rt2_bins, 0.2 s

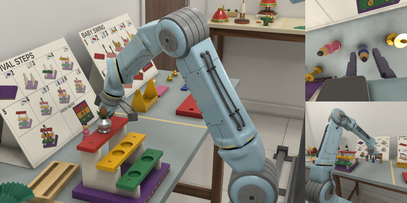R 554 -156 46, 34 0 -94, 0 -100 0, 36. Camera -41 933 617, 34 -86 -37, -93 -37 0

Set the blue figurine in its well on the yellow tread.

0 131 125 121 128 128 127 126
